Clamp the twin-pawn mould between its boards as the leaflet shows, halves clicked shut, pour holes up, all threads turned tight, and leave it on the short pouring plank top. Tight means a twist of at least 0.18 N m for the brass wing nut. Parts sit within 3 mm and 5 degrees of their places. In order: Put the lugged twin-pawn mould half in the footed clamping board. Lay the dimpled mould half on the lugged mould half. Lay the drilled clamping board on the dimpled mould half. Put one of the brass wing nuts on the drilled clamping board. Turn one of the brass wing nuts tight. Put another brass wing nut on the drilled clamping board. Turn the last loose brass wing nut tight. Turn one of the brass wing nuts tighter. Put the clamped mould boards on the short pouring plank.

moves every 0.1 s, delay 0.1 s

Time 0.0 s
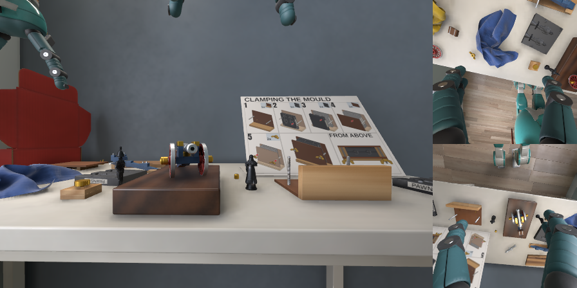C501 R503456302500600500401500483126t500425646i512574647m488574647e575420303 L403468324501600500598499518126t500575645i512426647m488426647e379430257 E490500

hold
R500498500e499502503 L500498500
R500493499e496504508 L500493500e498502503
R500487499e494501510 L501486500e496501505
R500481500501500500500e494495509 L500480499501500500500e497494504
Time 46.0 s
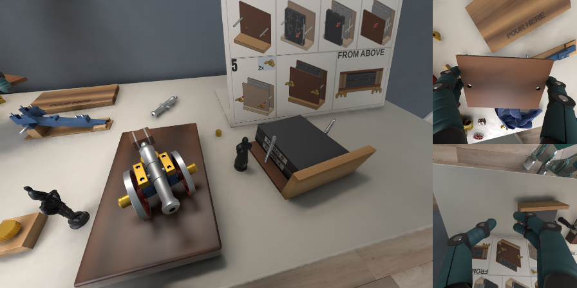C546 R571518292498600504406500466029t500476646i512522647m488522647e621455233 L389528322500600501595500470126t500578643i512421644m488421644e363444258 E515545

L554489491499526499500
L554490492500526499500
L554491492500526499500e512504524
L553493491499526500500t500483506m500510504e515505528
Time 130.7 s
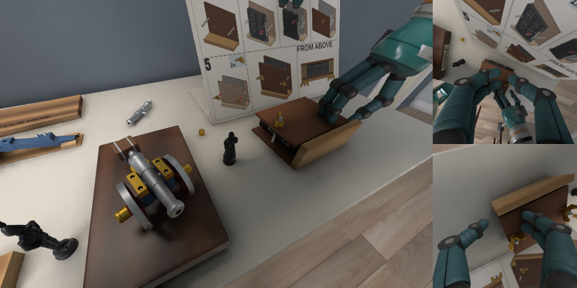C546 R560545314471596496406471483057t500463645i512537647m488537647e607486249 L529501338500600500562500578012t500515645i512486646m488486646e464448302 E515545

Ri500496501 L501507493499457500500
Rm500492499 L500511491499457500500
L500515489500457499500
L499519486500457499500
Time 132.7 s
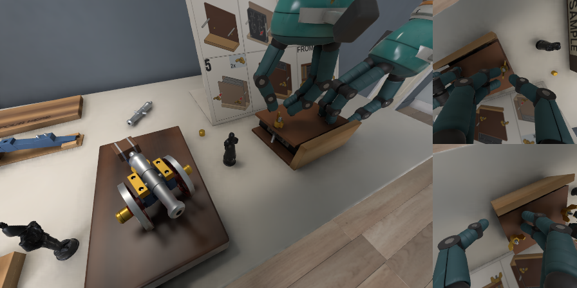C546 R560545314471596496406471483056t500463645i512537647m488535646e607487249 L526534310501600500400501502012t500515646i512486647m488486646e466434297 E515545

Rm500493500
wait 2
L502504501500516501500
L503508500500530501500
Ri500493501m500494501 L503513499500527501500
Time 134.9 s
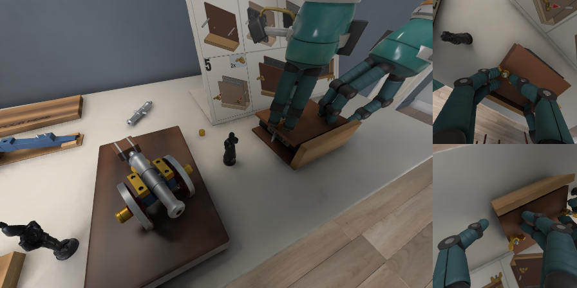C546 R560545314471596496406471483056t500463645i512537646m488535646e607487249 L528539308500600501557499582014t500516646i512485647m488486646e461448303 E515545

L500501499499528500500i500502499
L500501500500526500500t500498499
L501501499500526500500
L501501499499526500500i500503499
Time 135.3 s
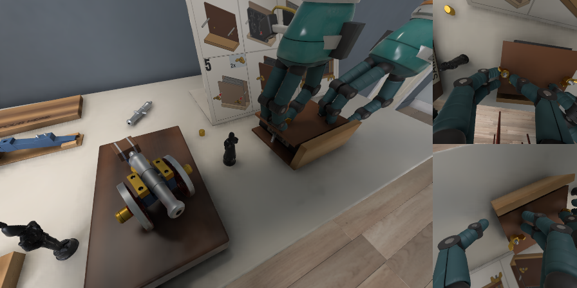C546 R560545314471596496406471483056t500463645i512537646m488535646e607487249 L527539308500600501587500549014t500517645i512484647m488486646e460450304 E515545

Ri500491501 L500501500499525500500
Rm500497502 L500501500500525500500i500503499
Ri500490501 L500500500500526500500t500496499i500505499m500502500e500499500
L500501500499526501500t500493498i500507498m500505499
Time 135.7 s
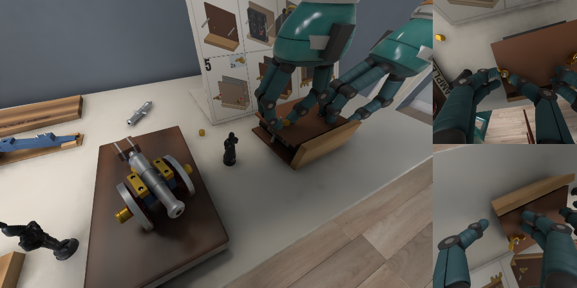C546 R560545314471596496406471483056t500463645i512537647m488536646e607487249 L527539308500600501599500513015t500516645i512483647m488486646e459451304 E515545

L500501500499526501500t500491497i500509497m500506498
Ri500489500 L499501500500526500500t500493497i500508497m500504498
L499501501500526500500t500496498i500507497m500500499
Ri500489499 L499500501499525500500t500498499i500505498m500498501
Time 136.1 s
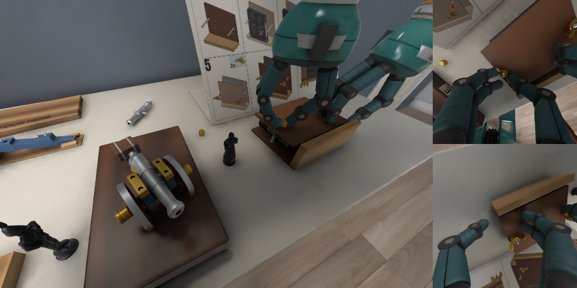C546 R560545314471595496406470483057t500463645i512537647m488536647e607487249 L526539308500600501597501475010t500514645i512483647m488491645e458452304 E515545

L500500501499524500500t500499499m500497501
Ri500488499 L500501501500519500500t500497499i500507498m500499501
Rm500497500 L500501501500513500500t500496499
L500500501500510500500t500494498i500510497m500502499
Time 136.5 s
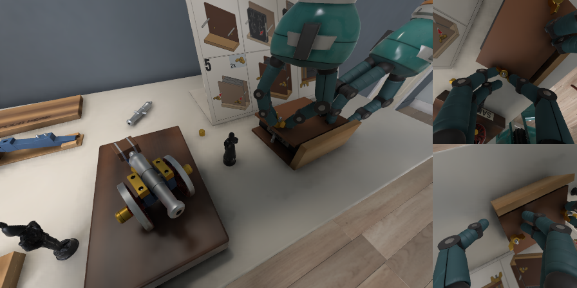C546 R560545314471595496406470483056t500463645i512537647m488536647e607487249 L526539308500600501583501444013t500516645i512482647m488489645e457453305 E515545

L501500501500509500500
L501501502499509500500i500509497
L501501502499509500500t500495498
Rm500498501 L501501501500500500500t500496498m500499500
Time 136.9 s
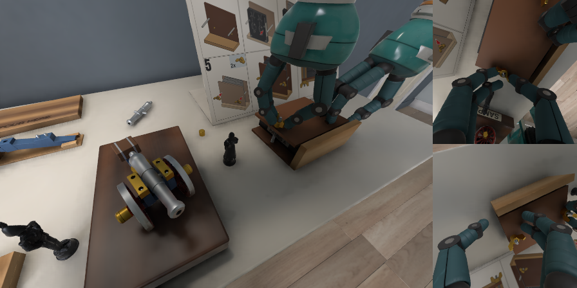C546 R560545314471596496406470483056t500463645i512537646m488535646e607487249 L526539308500600500575500434012t500515645i512482647m488490645e457453305 E515545

L501501501
Rm500498502 Li500508498
Ri500488500
hold
Rt500501500i500489499m500497501 Lt500497499i500507498
R502509498t500510501i500487500m500489501 L501500501499494500500t500499499i500503499
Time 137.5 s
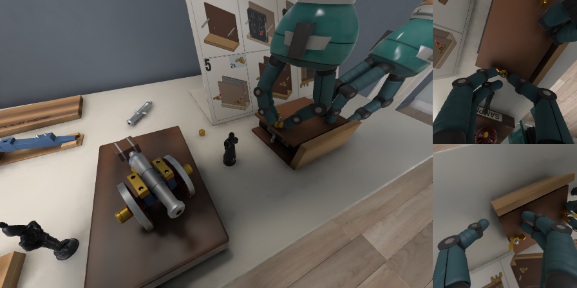C546 R560545314471596496406471483056t500463645i512537647m488536646e607487249 L526539308500600501575501434012t500515645i512482647m488489645e457453305 E515545

R502498499t500512500m500488500 L502499500499485500500t500501500i500499500
R503490500t500512500m500488500 L505487496501487501500t500502500i500498500m500498500
R503484501t500512500i500487500m500486499 L509471490502496502500t500504500i500496500m500496500
R499481505501502494500t500511500i500488500m500488500 L518473477505511504500t500505500i500496500m500495500
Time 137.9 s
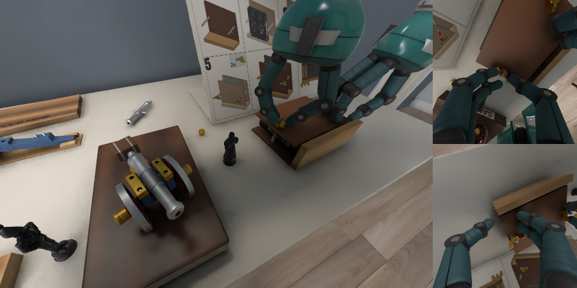C546 R561543314473596495405473484036t500474645i512527647m488527647e607485249 L527536307499600500584501446013t500515644i512481647m488489645e458451304 E515545

R494485510501505488500t500503499i500496499m500497499 L527490463507527508500t500512501i500489500m500486502
R489492516500511482500t500501500i500498500m500499500 L530505459508534509500t500518501i500484500m500479502
R487497519500517479500t500502499i500498499m500498499 L527513464507532508500t500516501i500487500
R488501513500525483500t500509498i500493499m500493499 L517519475505522505500i500492499m500488500
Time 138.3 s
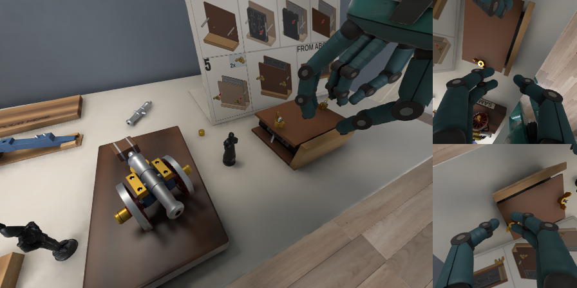C546 R559536319489599498401489492021t500481645i512518646m488519646e602479255 L537529294492599512562514423035t500527645i512472647m488477646e472446297 E515545

R491503504501534492500t500514495i500489497m500488497 L508522488502510502500i500497499m500494500
R493504498501536498500t500500501i500498501m500498501 L502517497
R494504497501534500500m500501501 L500509499
R495503497501528500500
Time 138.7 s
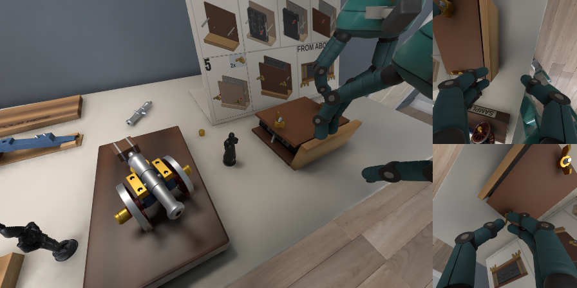C546 R555536322504600500407504536003t500491642i512511645m488511645e595478261 L542537287490598518544521413055t500536646i512464647m488465646e481450293 E515545

R496503498500521500500i500502500 L500501500
R498502499500512500500
L500501500
R500502500500501500500
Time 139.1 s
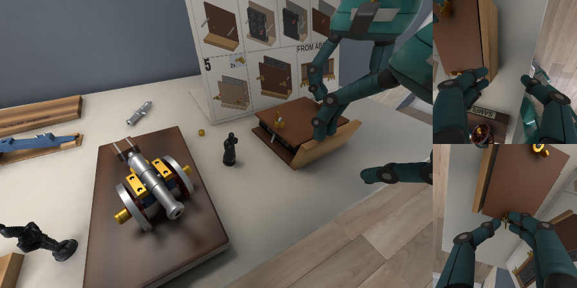C546 R554536321504600500423504564013t500485645i512514647m488514646e595480261 L542537287491598518545521413055t500536646i512464646m488465646e481450293 E515545

hold
hold
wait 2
R500502499 L499501499
hold
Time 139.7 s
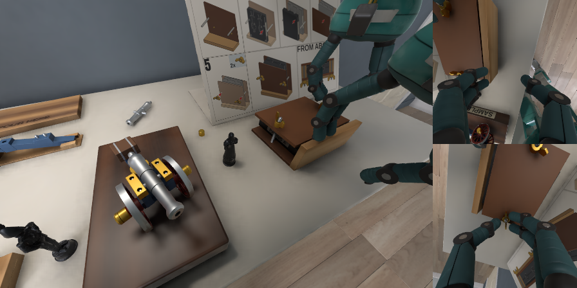C546 R554536321504600500424504565013t500484645i512515646m488514646e595480261 L542537287491598518545521413055t500536646i512464646m488465646e481450293 E515545

hold
hold
L499504501
L497510502
L497512501
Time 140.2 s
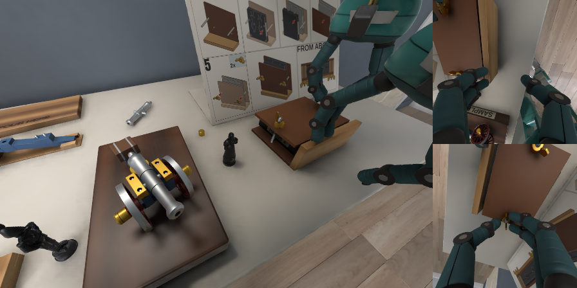C546 R554537321504600500424504565013t500484645i512515646m488514646e595480261 L541538287490598518545521413055t500536646i512464646m488465646e481451293 E515545

L499509500
L500508500
L499510500
L499510500i500501501
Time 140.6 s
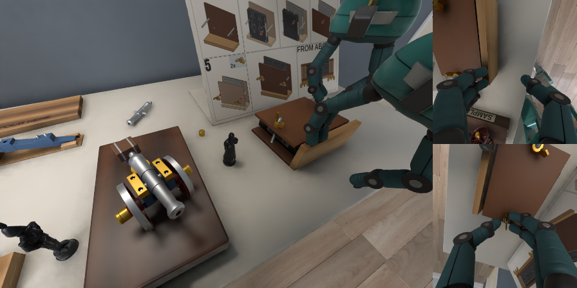C546 R554537321504600500424503565013t500484645i512515646m488514646e595481261 L541541288490598519545522413056t500536646i512463646m488463646e481452293 E515545

hold
Lm500501502
Li500503502
hold
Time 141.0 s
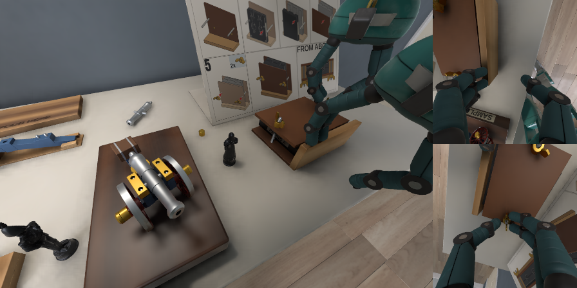C546 R554537321504600499424504565013t500484645i512515646m488514646e595481261 L541541287490597521545523413057t500537646i512462646m488463646e482452293 E515545

R500500503500511502500e501498500 L499511501m500502502
R500501504501525504500 L499512501i500503501
R500505504501526504500
R500509504500518502500 Li500504501
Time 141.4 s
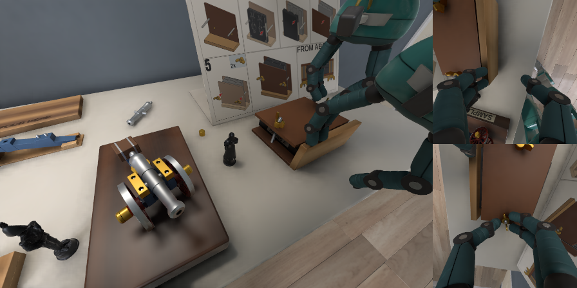C546 R553538321501600500440500580013t500484645i512515646m488514646e595481261 L541541288489597521545524414056t500537646i512463646m488463646e483452293 E515545

R500508503500517500500
R500503503500523500500
R500501503500530500500 L499512501m500502502
R500500503500535500500 Li500505501
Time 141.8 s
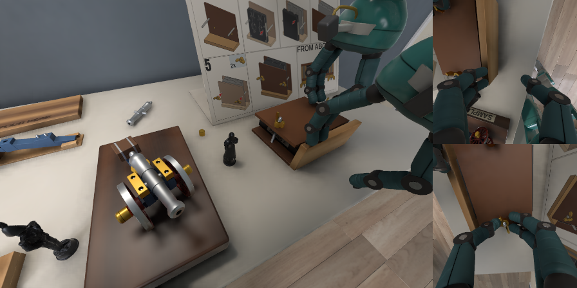C546 R553540322499600500469500595013t500484645i512515646m488514646e594484260 L541541288489597521545524414056t500537646i512463646m488463646e483452293 E515545

R500500503500538500500 Lm500503502
R501500503499539500500
R501500503499540500500t500501500
R501500503500540499500e498502501 Li500505501
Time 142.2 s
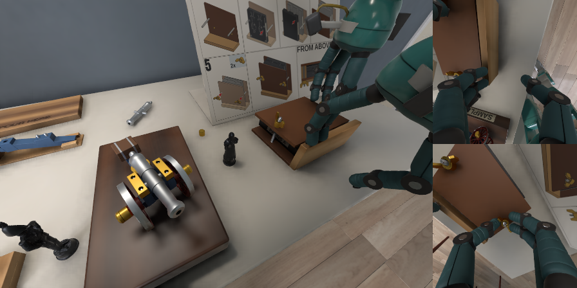C546 R553540323499600500525501597014t500484646i512515646m488515647e593486261 L541541288489597522545524414056t500537646i512463647m488464647e483452293 E515545

R501500503500539499500
R501500503500539500500
R502500502499540500500m500498500
R502500502499540500500t500502499
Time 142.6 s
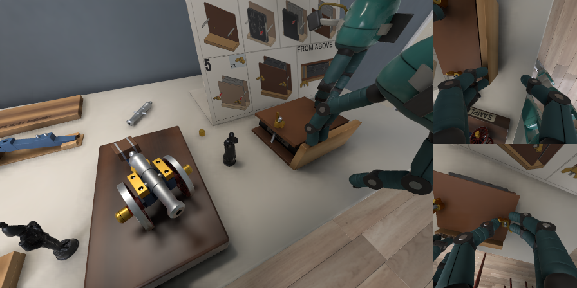C546 R553540323500600500575500566014t500484646i512515646m488516647e592488261 L541541288489597522545524414056t500537646i512463647m488464647e483452293 E515545

R502501502500539500500 Li500506500
R502501502500539500500
R502500501499538500500m500497499e499502500
R502500501499536500500
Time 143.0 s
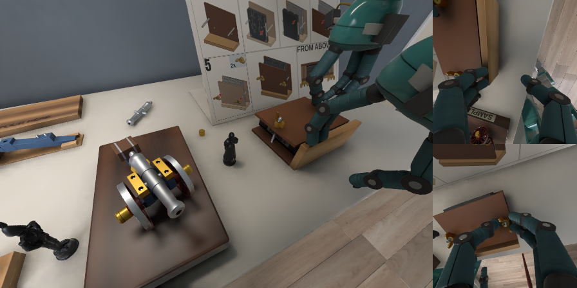C546 R554540324499600500599501513014t500484645i512515646m488516647e591490260 L541541288489597522545524414056t500537646i512463647m488464647e483452293 E515545

R502500501500527499500
R501501501500516499500 Lm500502501
R501501501500507500500m500496498
hold
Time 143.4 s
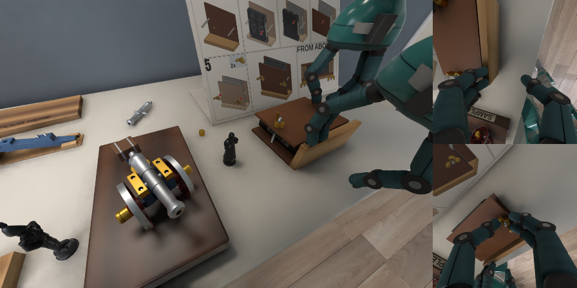C546 R555540324500600500598500479014t500485645i512515646m488516647e591491260 L541541288489597522545524414055t500537646i512464647m488464647e483452293 E515545

hold
R500500501
hold
hold
R500499502m500496499
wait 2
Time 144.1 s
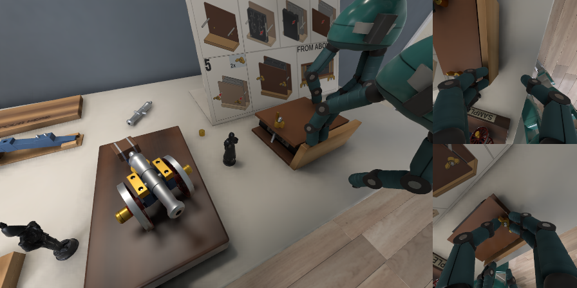C546 R555540324500600500598500479013t500485645i512515646m488515647e591491260 L541541288489597522545524414055t500537646i512464646m488464646e483452293 E515545

R501501502500492500500t500498500i500502500m500498499
R500499501500482500500m500499499 L499513500
R500491501500472500500t500497500 Lm500501502
R500484501500465500500m500502500
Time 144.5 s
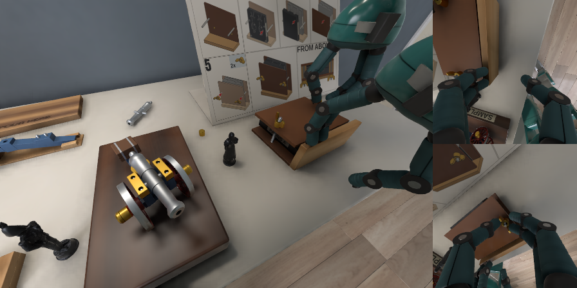C546 R554539324500600500600500491014t500483645i512516646m488514646e591491260 L541541288489597522545524414055t500537646i512464646m488464646e483452293 E515545

R500488500500461500500t500499500i500501500m500503500
R499496500500458500500m500503501
R499501500500457500500e503492501
R499501500500457500500 Li500506500
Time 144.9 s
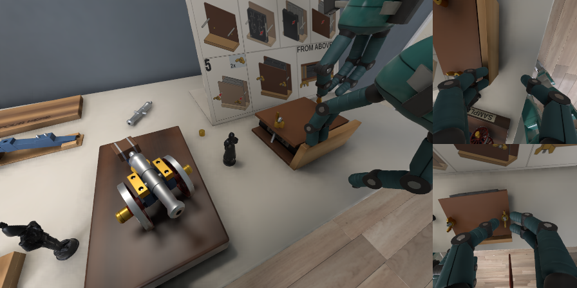C546 R554535324500600500588500547018t500482645i512517646m488516646e592487261 L541541288489597522545524414055t500537646i512464647m488464646e483452293 E515545

R500500500500457501500
R500501500500457501500
R500501500500458500500
R500501499500458500500
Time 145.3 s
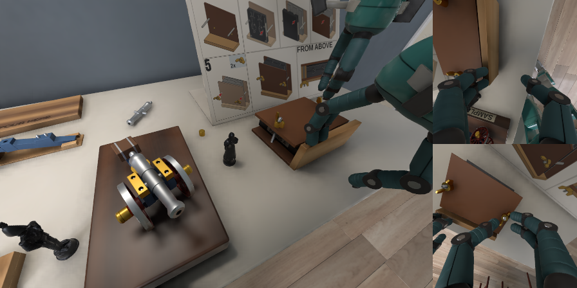C546 R553535323500600500542500591018t500482645i512517646m488517647e593484261 L541541288489597522545524414055t500537646i512464646m488464646e483452293 E515545

R500501499500457500500
R501501500500457500500
R501501500500457500500e503492500
R502500500500457501500
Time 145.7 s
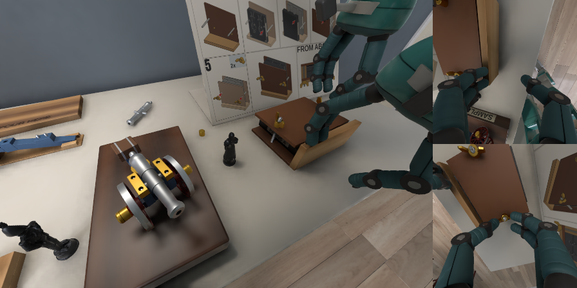C546 R553535322500600500479500598018t500482645i512517646m488517647e594482261 L541541288489597522545524414055t500537646i512464646m488464646e483452293 E515545

R502500500500457501500
R502501500500457500500 Lm500500502
R502501500500457500500
R502501500500457500500
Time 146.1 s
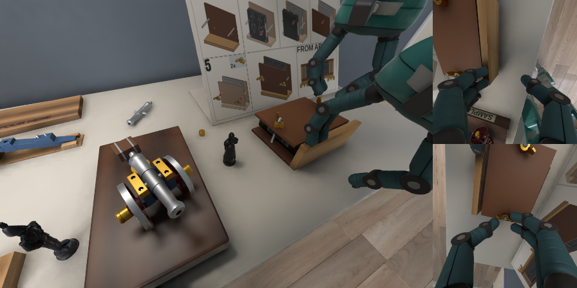C546 R554535322500600500424500566018t500482645i512517646m488517647e596480261 L541541288489597522545524414055t500537646i512464646m488464646e483452293 E515545

R502501501500457500500 Li500507501
R502501501500458500500
R502501501500460500500
R502501501500464500500 Li500507500
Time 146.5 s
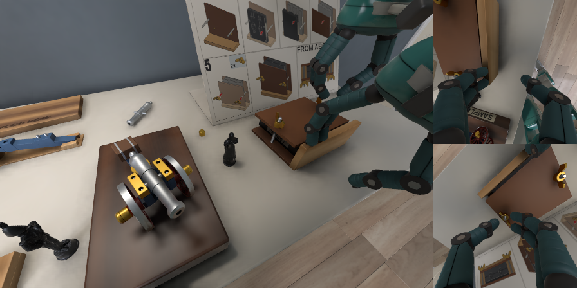C546 R554535321500600500400500507018t500482645i512517646m488517647e596479260 L541541288489597522545524414056t500537646i512464647m488464647e483452293 E515545

R502501501500472500500e502495500
R502501501499480501500
R501501502500489501500
R501501502500497500500
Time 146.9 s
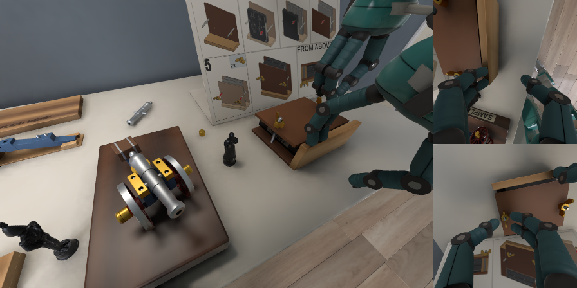C546 R555535321500600500407500464018t500482645i512517646m488517647e597477260 L541541288489597522545524414056t500537646i512464647m488464647e483452293 E515545

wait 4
Li500508500
hold
R501502502
hold
